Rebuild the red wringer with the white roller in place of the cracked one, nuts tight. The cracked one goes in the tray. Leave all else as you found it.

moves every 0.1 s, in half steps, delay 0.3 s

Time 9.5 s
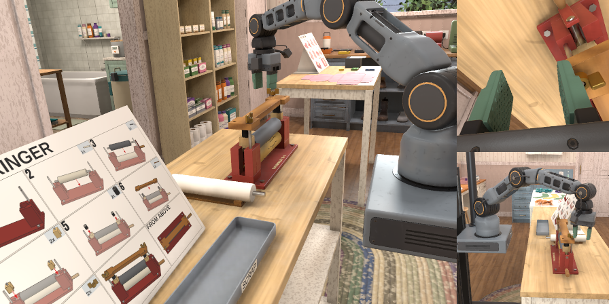C520 R526558560500600500569500428047e570500489

R502504471500522500500
R519502474500524500500
R530502483500524500500
R537502504500522500500
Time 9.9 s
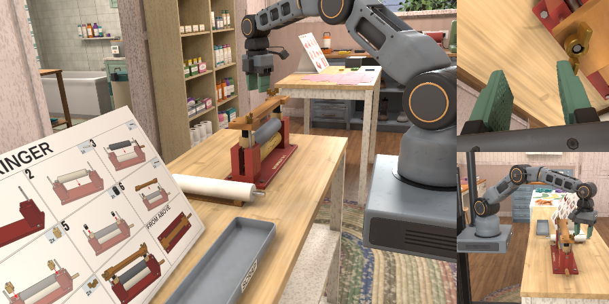C520 R522558554500600500556500417046e569498486

R540502526498522501500
R534504518497516499500
R526504491499506498500
R513502479
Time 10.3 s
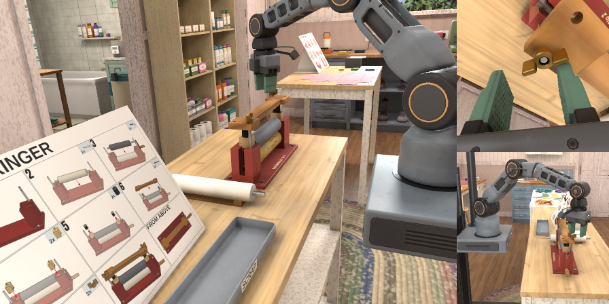C520 R528557551499600501541501409046e572491482

hold
hold
hold
R499504503500500500460
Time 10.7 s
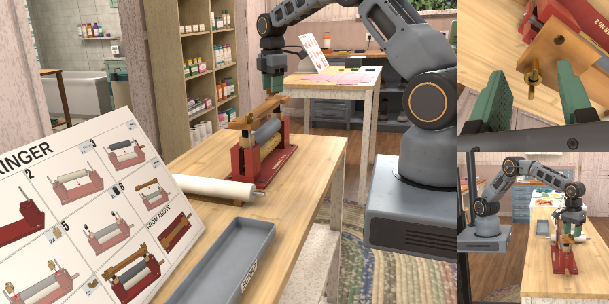C520 R533557550500600501536501407046e575489481

R499504503500500500460
R499504503500500500460
hold
R499504503500500500462
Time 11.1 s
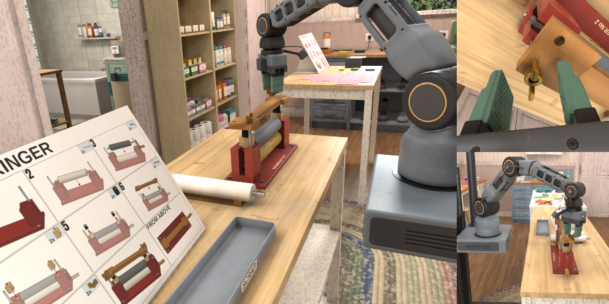C520 R533558550500600500536501407046e575489481

hold
hold
hold
hold
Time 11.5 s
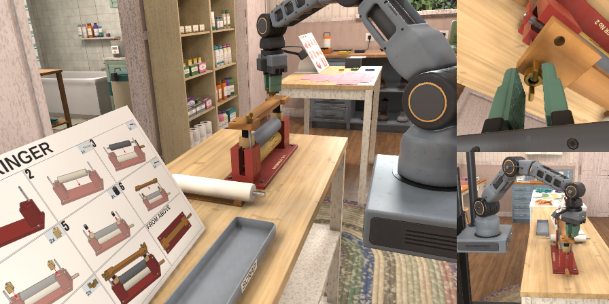C520 R533558550500600501536501407017e575489480

hold
hold
R497502503500470500500
R497502503500426500500
R497502503498402501500
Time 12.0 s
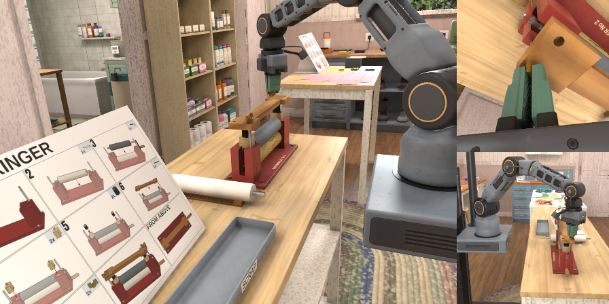C520 R533558550500600501536501407004e575488480

R497500503498398501500
R497500503500396500500
R499500503500396500500
R499500503498396501500
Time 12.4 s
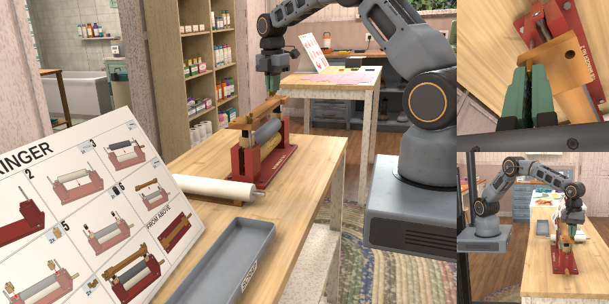C520 R533558550500600500580500440004e575489481

R499502503498398501500
R499502503500428500500
R499504503500470500500
R499504503
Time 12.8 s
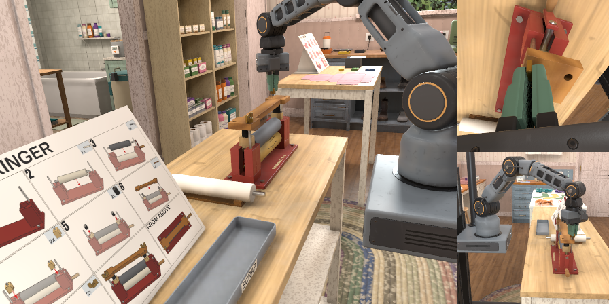C520 R532557550499600500599501514004e575489481

hold
hold
R499480503
R499460498
R500458470500494500500
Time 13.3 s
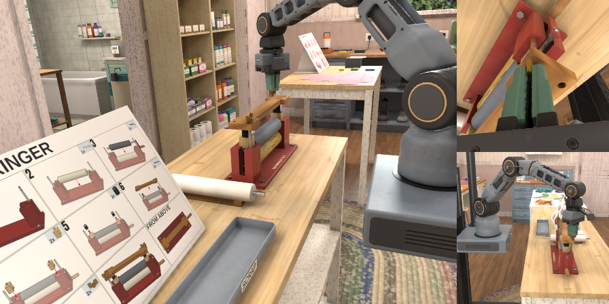C520 R532557550499600500593501536004e575489481

R498470440499488498500
R498484416499486498500
R499496402500484500500
R499502398500482500500
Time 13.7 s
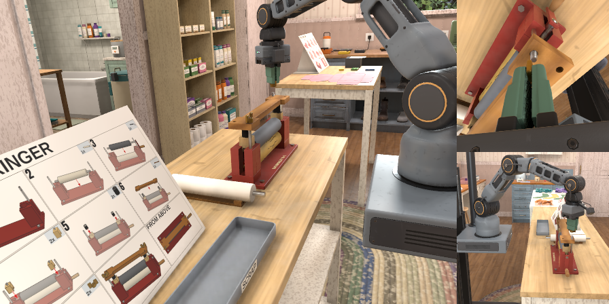C520 R533550547499600500593501538004e577485477

R498502396497482499500
R498502396497482499500
R499504398498482501500
R499506398498482501500
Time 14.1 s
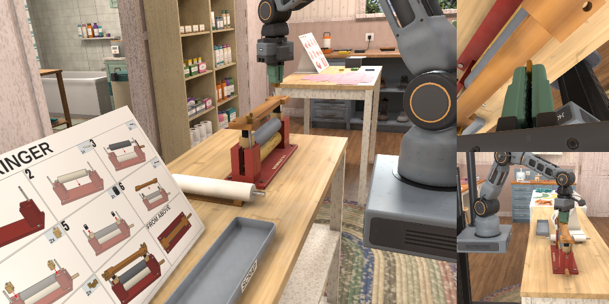C520 R532548526500600501587500549004e582475462

R497512399499482498500
R497528403499482498500
R497546409498484501500
R499566424498486501500
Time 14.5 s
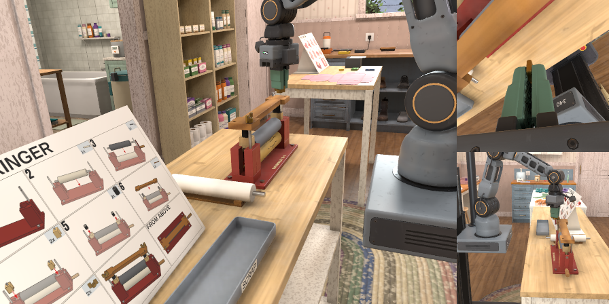C520 R532548503499600500580500560004e589469449

R500582435498488501500
R499590444497490499500
R499590448498492501500
R499592448500492500500
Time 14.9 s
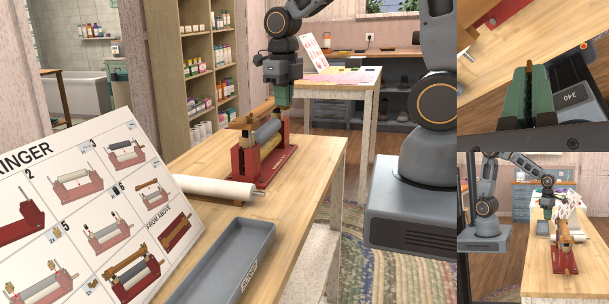C520 R532557483500600501572500570004e593468441

R500592450500490500500
R500592450498490501500
R500590454498492501500
R501582471
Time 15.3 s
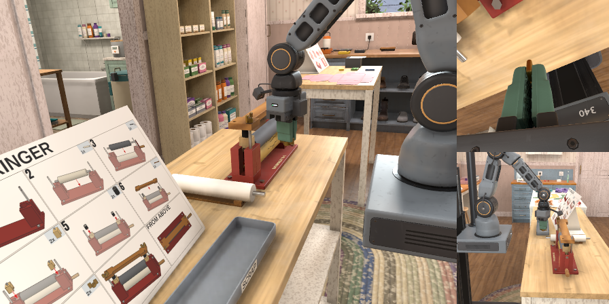C520 R532577471500600500567500574004e586469443

R499568492
R500548500
R499528503
R499514503
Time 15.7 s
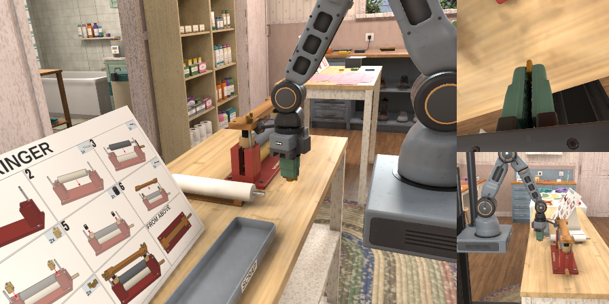C520 R532596461500600500562500578004e573474446

R499506503
hold
hold
R499504503500498500540
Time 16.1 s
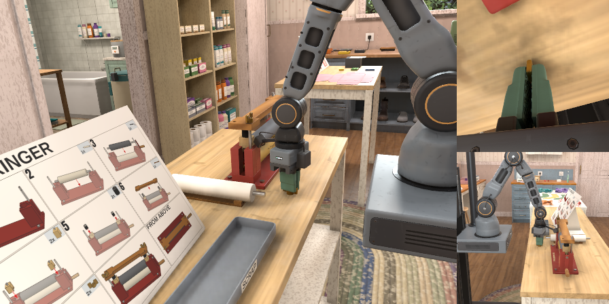C520 R532603461500600500563500578004e567478448

R499504503500498500540
R499504503500500500540
R499504503500500500540
R499504503500500500540
R499504503499500498534
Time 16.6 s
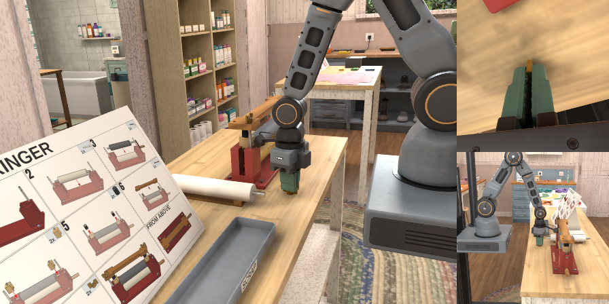C520 R532603461500600500562500579004e567478448

hold
hold
hold
hold
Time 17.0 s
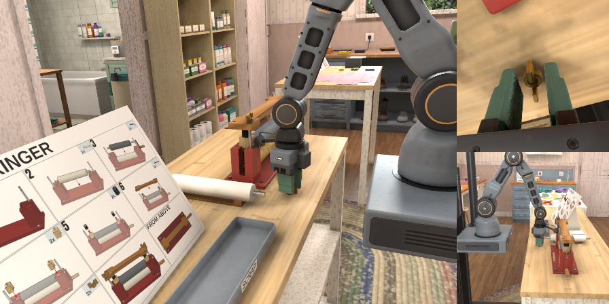C520 R532603461500600500562500579030e566478448

R499490503
R499466503
R495440504
R489420509500496500500
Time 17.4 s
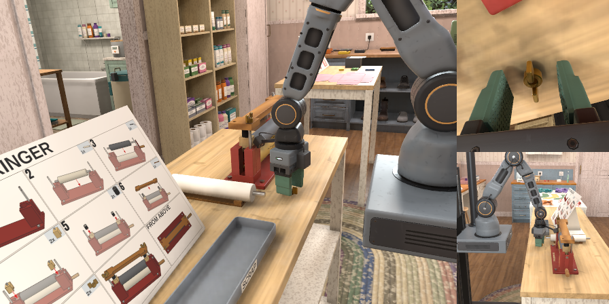C520 R532603461500600500562500579046e566478448

R481410513500494500500
R478408514500494500500
R476406515500494500500
R477406517500492500500
